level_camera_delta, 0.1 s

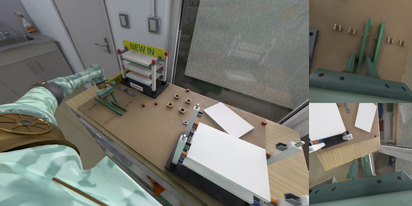R 445 207 88, 24 91 35, 50 -42 76, 16. L -271 529 532, 28 94 -20, -57 0 -82, 30. Base. Head 34 45. Camera 560, 0 71 71, 100 0 0

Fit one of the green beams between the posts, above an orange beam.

R500500500 L500501499500499500470 B500500500
